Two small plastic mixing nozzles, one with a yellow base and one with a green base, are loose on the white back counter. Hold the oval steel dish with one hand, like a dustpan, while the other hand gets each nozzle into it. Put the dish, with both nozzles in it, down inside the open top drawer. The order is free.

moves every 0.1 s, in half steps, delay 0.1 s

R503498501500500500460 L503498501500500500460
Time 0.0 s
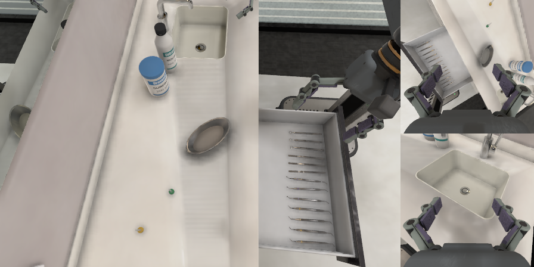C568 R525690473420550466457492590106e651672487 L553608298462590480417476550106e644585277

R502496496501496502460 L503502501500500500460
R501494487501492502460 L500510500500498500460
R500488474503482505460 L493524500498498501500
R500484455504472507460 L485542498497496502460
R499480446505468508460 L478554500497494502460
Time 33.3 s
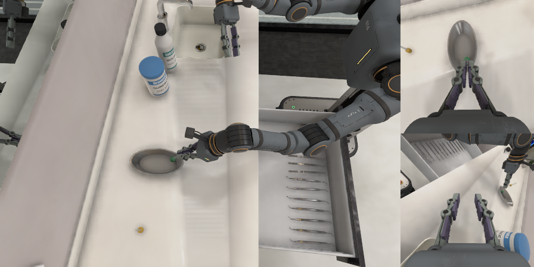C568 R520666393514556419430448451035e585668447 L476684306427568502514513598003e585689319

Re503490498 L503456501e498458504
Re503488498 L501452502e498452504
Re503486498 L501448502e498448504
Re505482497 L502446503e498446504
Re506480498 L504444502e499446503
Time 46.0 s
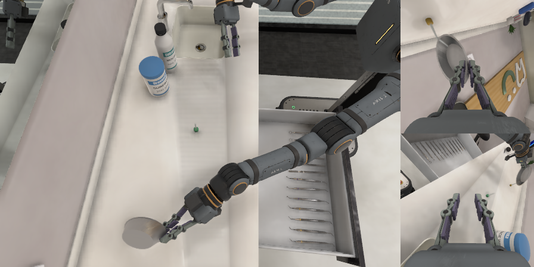C568 R520666393515557419430448451035e589662446 L469670246422526443548466419008e588663312

L505528504
hold
hold
hold
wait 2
L507494503
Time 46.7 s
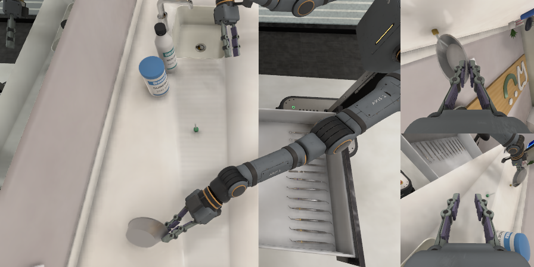C568 R520666393515557419430448451035e589662446 L469674247422527444547467418008e588663312

L509494504
hold
hold
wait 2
L505502504
L506508506501500502500
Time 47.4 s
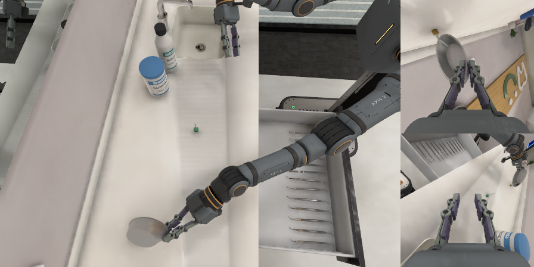C568 R520666393515557419430448451035e589661446 L469674247422527444547467418008e589664312

L508516509500500504500
L511516514
L515510519
L519502523
L525498529
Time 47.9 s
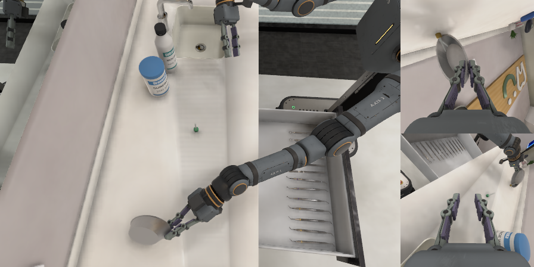C568 R520666393515557419430448451035e589661446 L471678249422526444548468418008e592670311

L529496531501502502500
L532496532501504502500
L533494533501506502500
L534496535500506500500
L535496537498506501500
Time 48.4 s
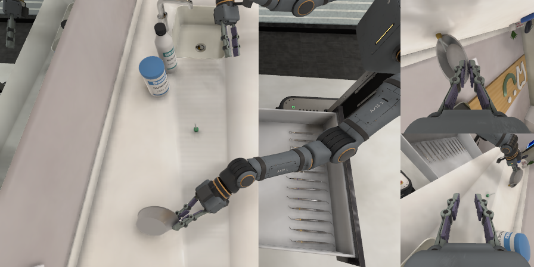C568 R520666393515556419430448451035e589661446 L477678255420526446546469417008e600679308

L537494540498508501500
L541496545
L543496546500508500500
L544496548500508500500
L543494546500508500500
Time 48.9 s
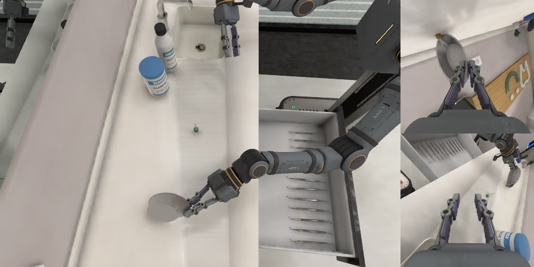C568 R520666393515556419430448451035e589661446 L485678264418526450542468415008e611685302

L543496549501508502500
L542496547
L543496549500506500500
L542496547500508500500
L541496545500508500500
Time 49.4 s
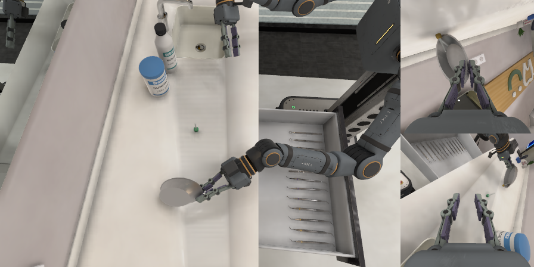C568 R520666393515556419430448451035e588661446 L494678275415526454537468413008e621686296

L534496535
L525496524498504501500
L514496515
hold
L504496502
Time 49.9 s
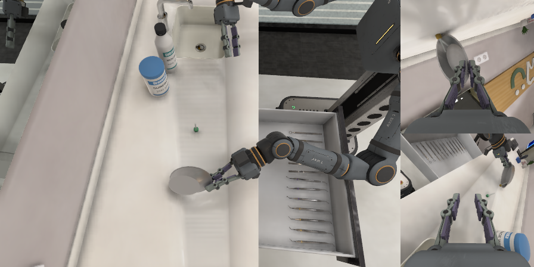C568 R520666393515556419430448451035e588661446 L499678281414526457534468412008e626684293

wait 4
L503496501
L502496499501500502500
hold
hold
hold
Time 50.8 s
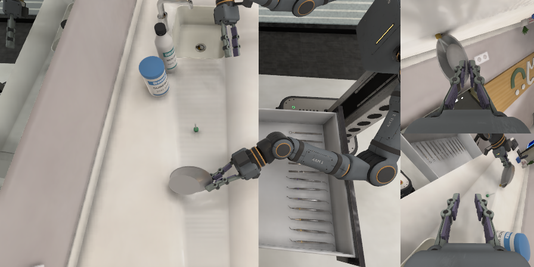C568 R520666393515557419430448451035e589661446 L499678280413526457534468411008e626684293

L504482500500496500500
L507462496501494502500
L510432489503488501500
L515410486506484501500
L520398490511480498500
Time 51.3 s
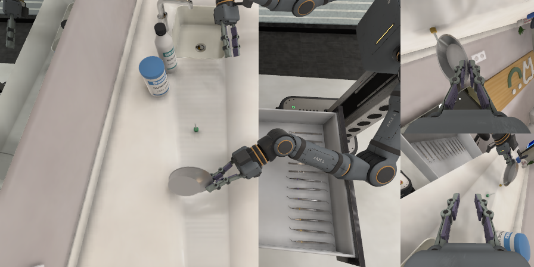C568 R520666393515557419430448451035e589661446 L500669278416527453539470413008e623682292

L523402499516480495500
L527434516526486488500
L530474533533492484500
L532502543539496480500
L532516551541498479500
